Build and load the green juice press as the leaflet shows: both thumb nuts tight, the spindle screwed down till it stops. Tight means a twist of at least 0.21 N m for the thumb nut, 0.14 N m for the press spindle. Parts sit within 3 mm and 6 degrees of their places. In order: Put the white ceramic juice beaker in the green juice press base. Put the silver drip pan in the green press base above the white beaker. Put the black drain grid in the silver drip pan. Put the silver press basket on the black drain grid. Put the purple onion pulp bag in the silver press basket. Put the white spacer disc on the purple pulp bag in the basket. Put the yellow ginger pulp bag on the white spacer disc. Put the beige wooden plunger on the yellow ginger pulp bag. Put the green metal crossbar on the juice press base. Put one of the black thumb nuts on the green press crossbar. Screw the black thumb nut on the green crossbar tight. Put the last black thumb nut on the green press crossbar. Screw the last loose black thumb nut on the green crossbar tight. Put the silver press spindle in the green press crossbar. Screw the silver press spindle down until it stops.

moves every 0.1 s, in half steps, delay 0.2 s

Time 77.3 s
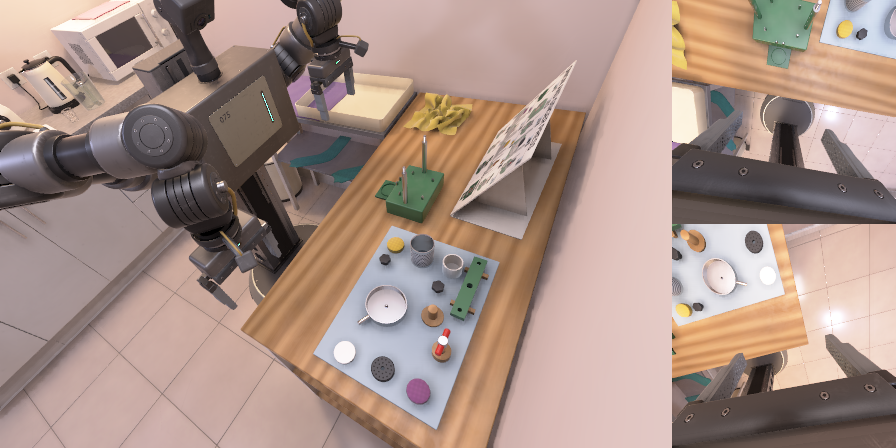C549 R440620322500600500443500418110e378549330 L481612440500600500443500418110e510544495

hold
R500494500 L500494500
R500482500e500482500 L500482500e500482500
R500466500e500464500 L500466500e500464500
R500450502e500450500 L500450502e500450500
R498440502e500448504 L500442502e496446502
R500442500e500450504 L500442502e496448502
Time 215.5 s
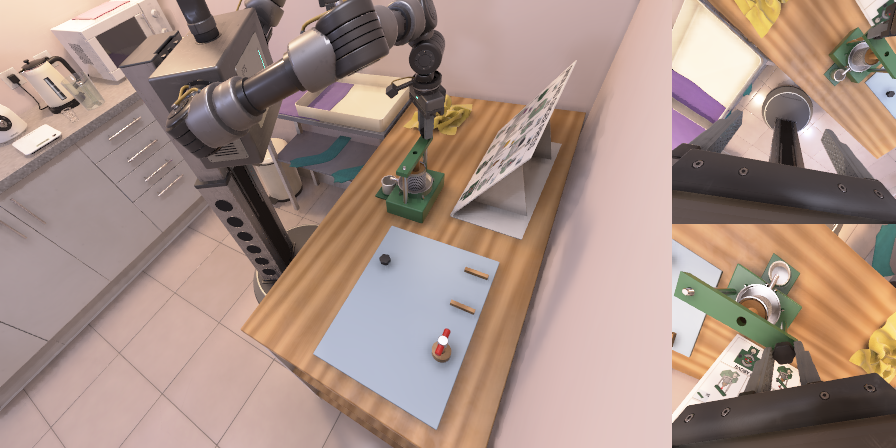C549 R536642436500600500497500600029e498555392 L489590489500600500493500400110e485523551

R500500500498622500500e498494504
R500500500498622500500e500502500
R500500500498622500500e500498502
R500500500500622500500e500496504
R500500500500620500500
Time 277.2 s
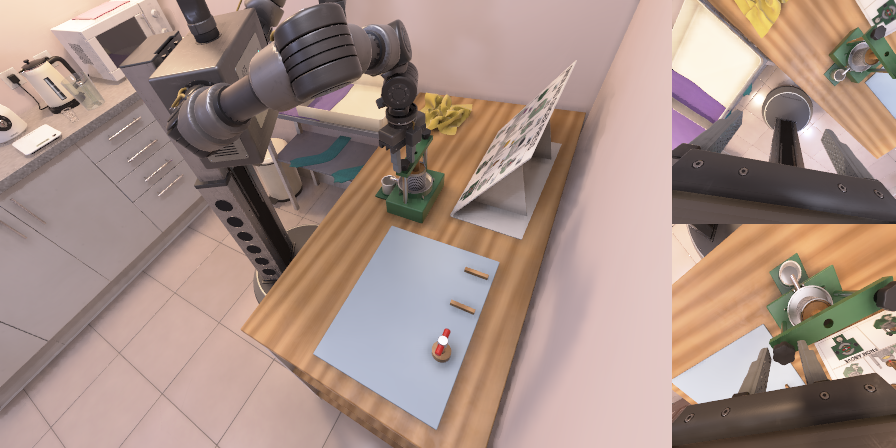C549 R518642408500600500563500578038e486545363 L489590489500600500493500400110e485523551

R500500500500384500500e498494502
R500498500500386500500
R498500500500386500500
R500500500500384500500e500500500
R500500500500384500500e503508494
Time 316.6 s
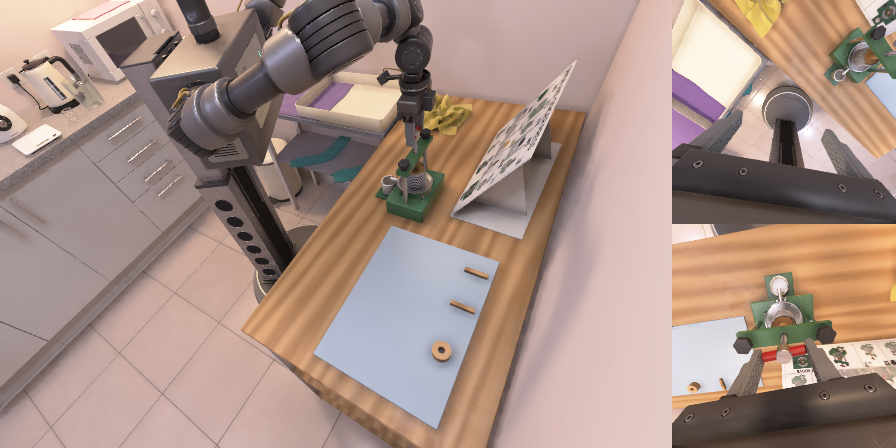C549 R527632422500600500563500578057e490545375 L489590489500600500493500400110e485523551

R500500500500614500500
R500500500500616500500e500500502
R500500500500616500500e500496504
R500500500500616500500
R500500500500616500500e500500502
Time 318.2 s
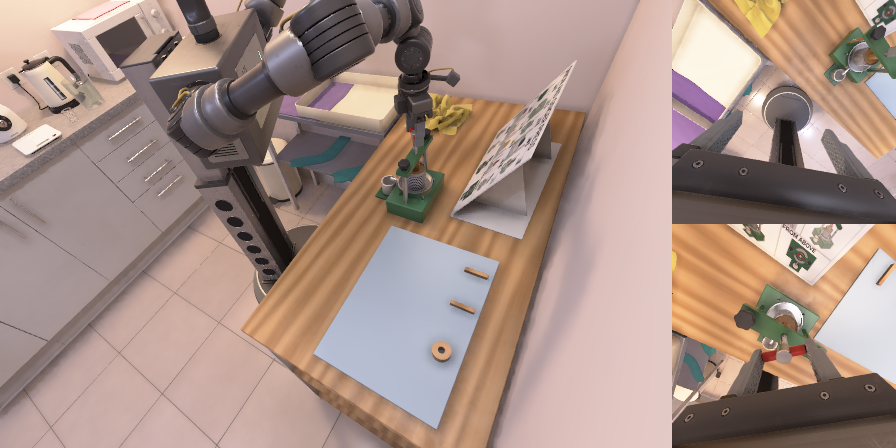C549 R527633422500600500518500402057e491546375 L489590489500600500493500400110e485523551

hold
hold
R500498500500476500500e495488506
R500498500500434500500
R500498500500400500500
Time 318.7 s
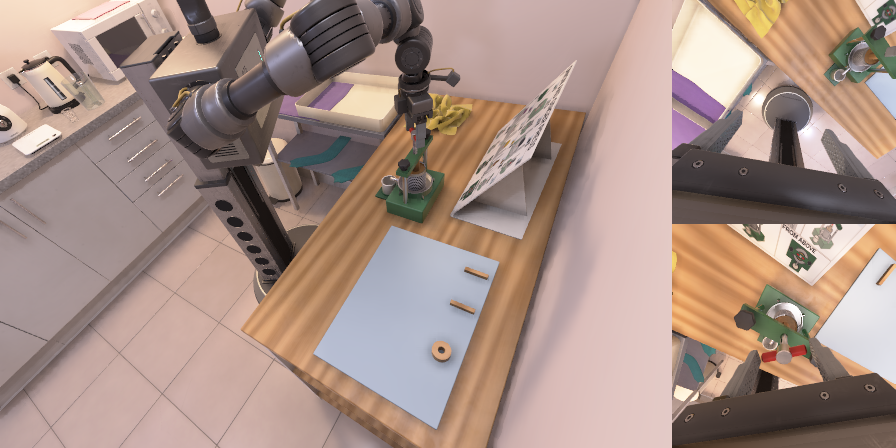C549 R527633422500600500519500402068e491546375 L489590489500600500493500400110e485523551

R500500500500386500500e493478511
R500500500500384500500
R500500500500384500500
R500500500500384500500
R500500500500384500500e489476515
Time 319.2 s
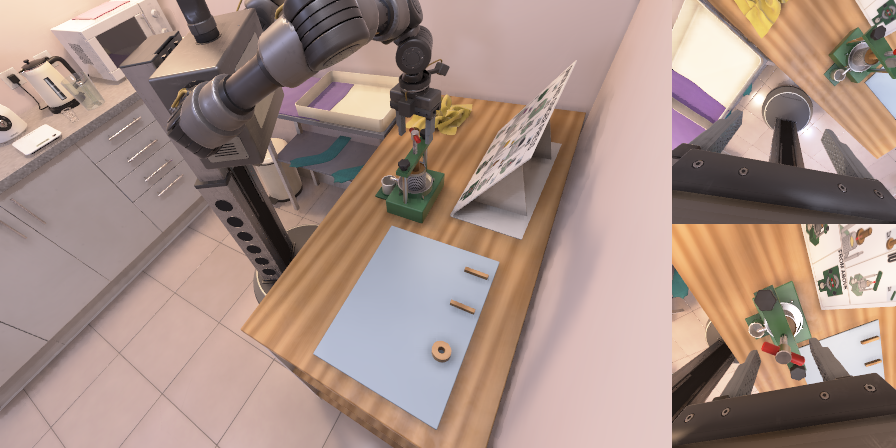C549 R527633422500600500586500449068e489541378 L489590489500600500493500400110e485523551

R500498500500384500500
R498498500500384500500
R498498500500384500500e498496502
R500500500500384500500
R500500500500384500500e502504496
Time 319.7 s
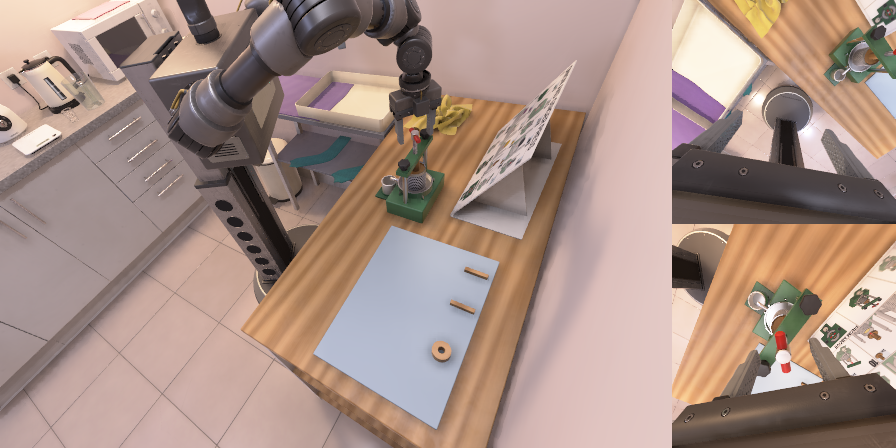C549 R527633422500600500590500543068e487537381 L489590489500600500493500400110e485523551

R500500500500384500500
R500500500500384500500e502506496
R500500500500384500500
R500500500500386500500e500504496
R500500500500384500500
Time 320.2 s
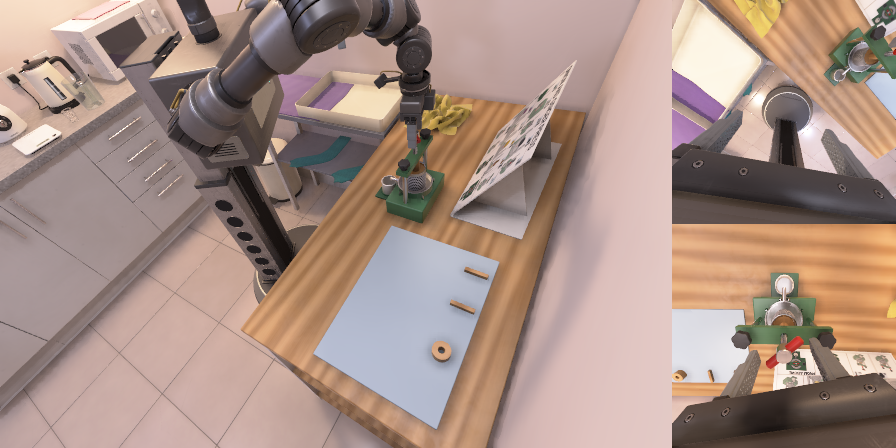C549 R527633422500600500514500599068e487537380 L489590489500600500493500400110e485523551

R500500500500384500500e500500500
R500500500500384500500e500500500
R500500500500386500500e502502496
R500500500500384500500e502502498
R500500500500384502500
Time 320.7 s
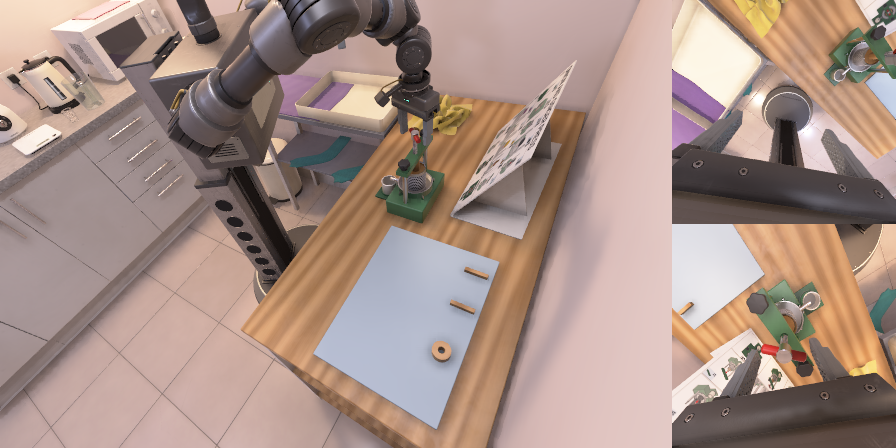C549 R527633422500600500426500567068e487537380 L489590489500600500493500400110e485523551

R498500500500384502500e500502500
R500498500500406500500
R500500500500450500500
R500500500500484500500
hold
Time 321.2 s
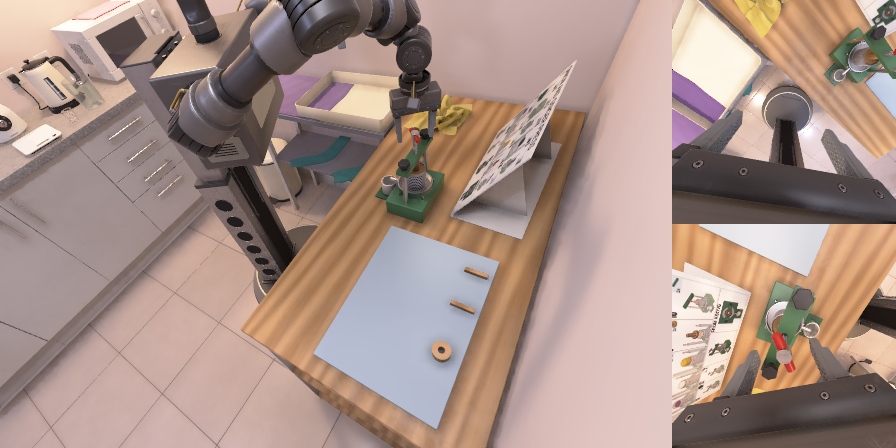C549 R527633422500600500401500484068e487537381 L489590489500600500493500400110e485523551

R498500500500500500460
R500498500500502500460
R500498500500502500460
R500500500500500500460
R500500500500500500470
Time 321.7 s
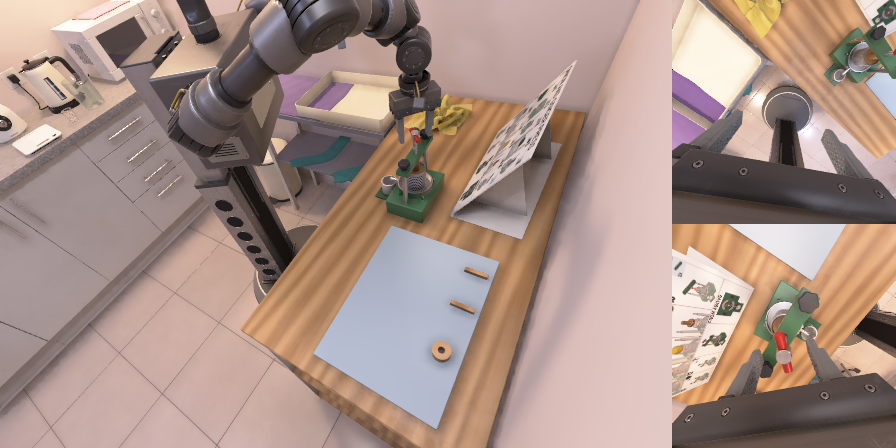C549 R527633422500600500402500482046e487536381 L489590489500600500493500400110e485523551

hold
hold
hold
R500500500500524500500
R500500500500564500500
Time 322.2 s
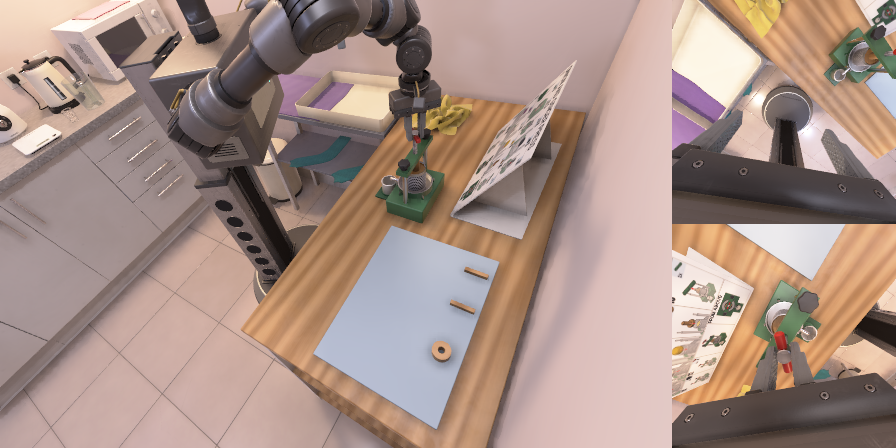C549 R527633422500600500402500482019e487537381 L489590489500600500493500400110e485523551

R500500500500598500500
R500500500500614500500
R500500500500616500500
R500500500500616498500
R500500500500616498500
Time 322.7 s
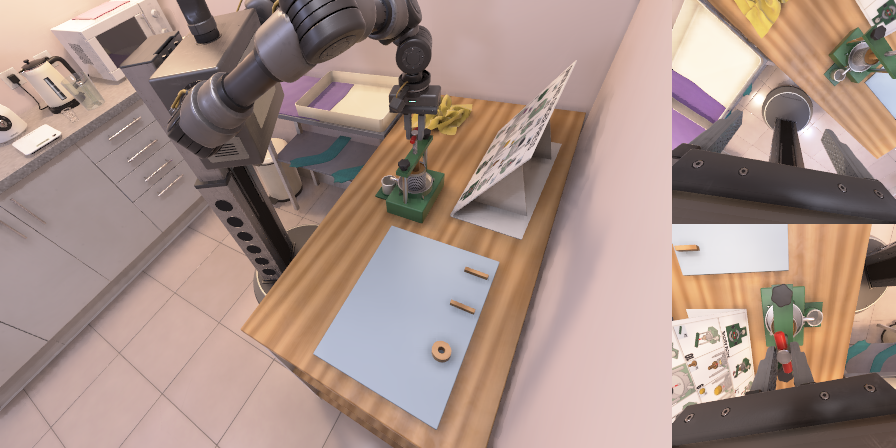C549 R527633422500600500416500554019e489541378 L489590489500600500493500400110e485523551

R500500500500616500500
R500500500500616500500e507516495
R500500500500616500500e502506498
R500500500500616500500e500498502
R500500500500616500500
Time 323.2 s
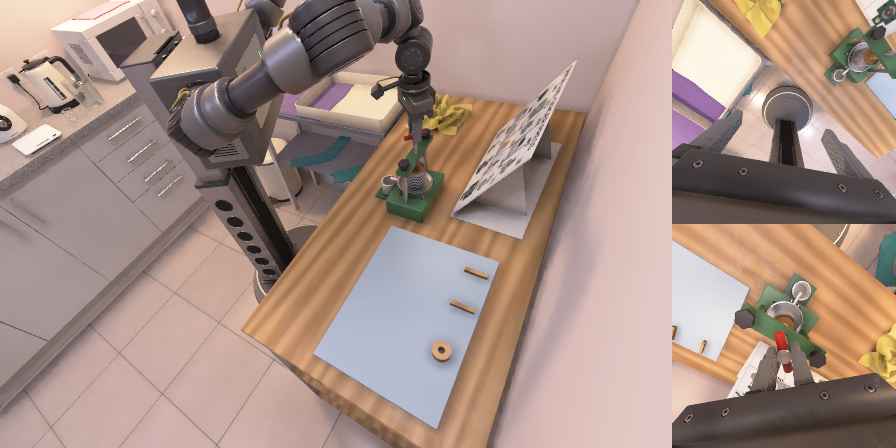C549 R527633422500600500499500600019e491546375 L489590489500600500493500400110e485523551

R500500500500616500500e500498502
R500500500500616500500
R500500500498616500500e502504500
R500500500498618500500e500498502
R500500500498616500500
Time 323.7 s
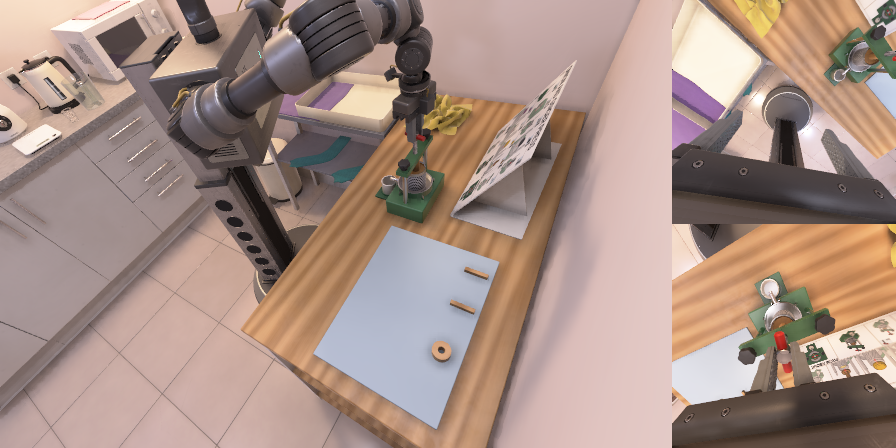C549 R527633422500600500582500557019e491546375 L489590489500600500493500400110e485523551

R500500500498616500500e497492506
R500500500500616500500e498494504
R500500500500616500500
R500500500500616500500e500498502
R500500500500616500500
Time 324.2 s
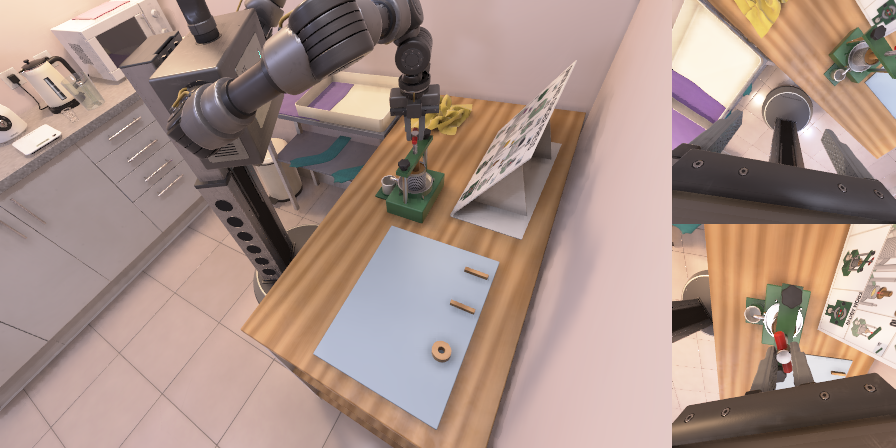C549 R527633422500600500593500463019e491546375 L489590489500600500493500400110e485523551

R500500500500616500500e502504500
R500500500500614500500e500500502
R500500500500594500500
R500500500500550500500
hold
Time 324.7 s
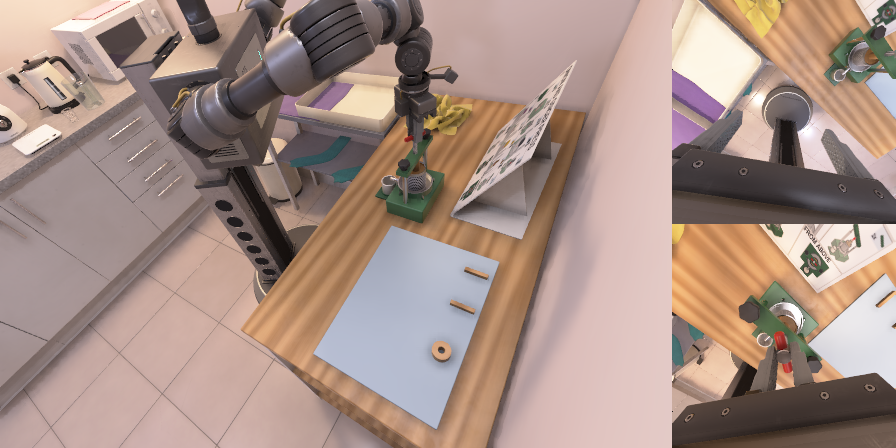C549 R527633422500600500525500403019e491546375 L489590489500600500493500400110e485523551

R500500500500502500500
hold
hold
R500500500500500500540
R500500500500500500540
R500500500500500500540
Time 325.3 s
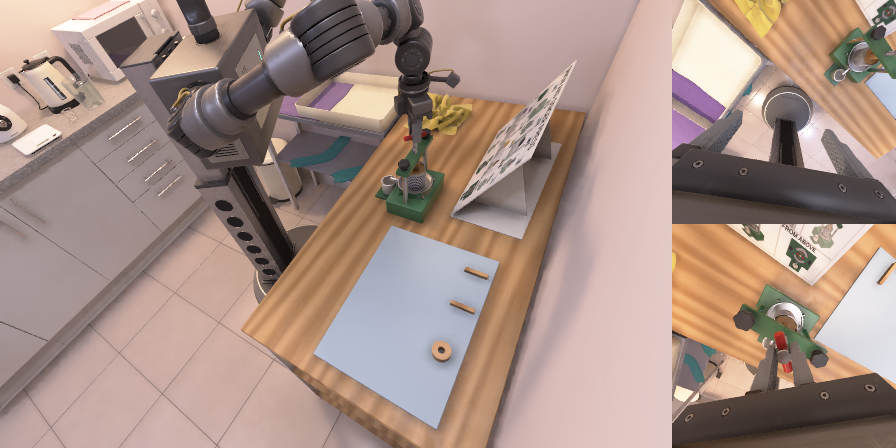C549 R527633422500600500517500402020e491547375 L489590489500600500493500400110e485523551

R500500500500500500534
hold
hold
R500500500500492500500
R500500500500456500500e495486508
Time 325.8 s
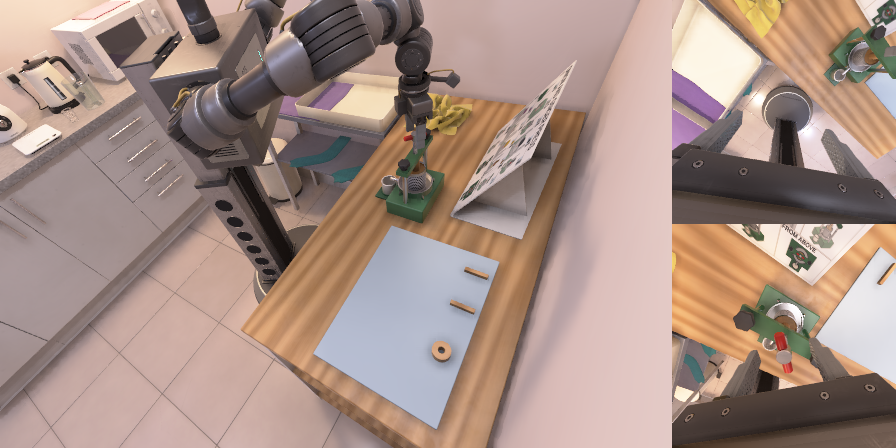C549 R527633422500600500517500402068e491547375 L489590489500600500493500400110e485523551

R500500500500416500500
R500498500500390500500
R500498502500384500500
R500500500500386500500e491476513
R500500500500386500500
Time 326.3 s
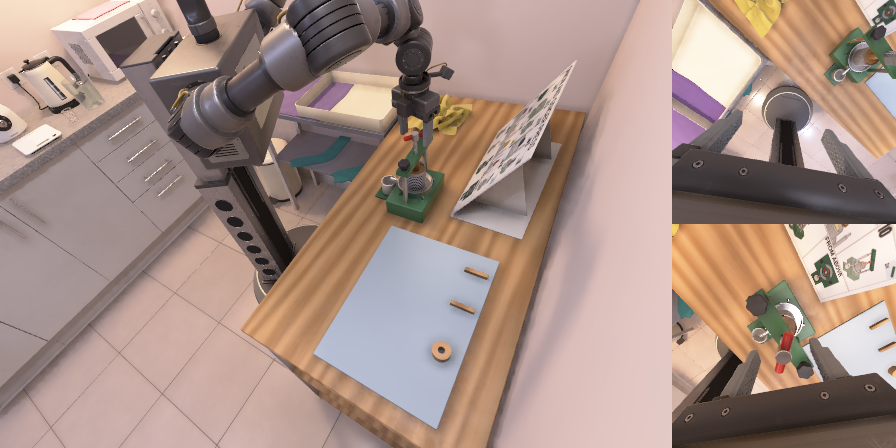C549 R527633422500600500575500433068e490543377 L489590489500600500493500400110e485523551

R500498500500384500500
R498498500500384500500
R498498500500384500500e491478513
R500500500500384500500e495488508
R500500500500384500500
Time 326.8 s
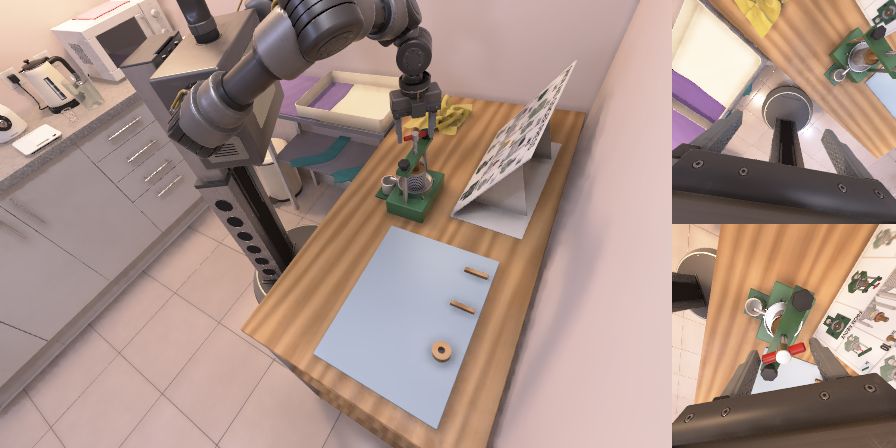C549 R527633422500600500597500525068e488538380 L489590489500600500493500400110e485523551

R500500500500384500500e502504496
R500500500500386500500
R500500500500384500500e500504496
R500500500500384500500
R500500500500390500500
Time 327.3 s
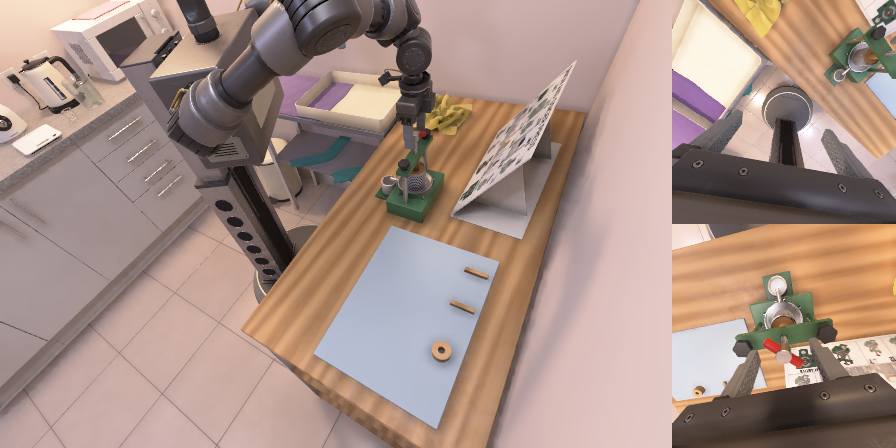C549 R527634422500600500534500594068e488537381 L489590489500600500493500400110e485523551

R500498500500428500500
hold
hold
R500500500500500500460
R500500500500500500460
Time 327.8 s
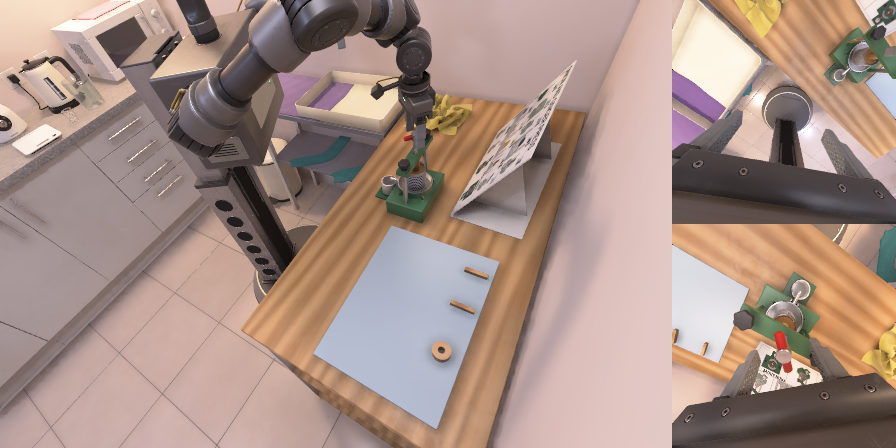C549 R527633422500600500482500598068e487536381 L489590489500600500493500400110e485523551

R500500500500500500460
R500500500500500500460
R500500500500500500460
R500500500500500500473
hold
hold
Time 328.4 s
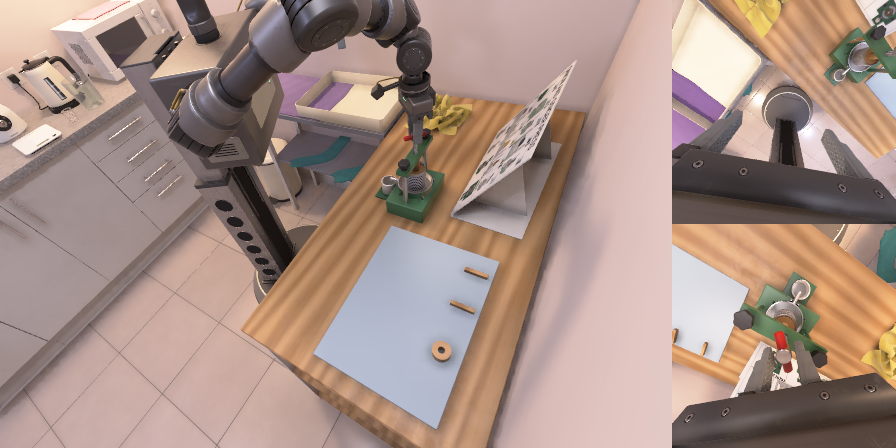C549 R527633422500600500482500598022e487536381 L489590489500600500493500400110e485523551

R500500500500508500500
R500500500500544500500
R500500500500584500500
R500500500500608500500
R500500500500614500500
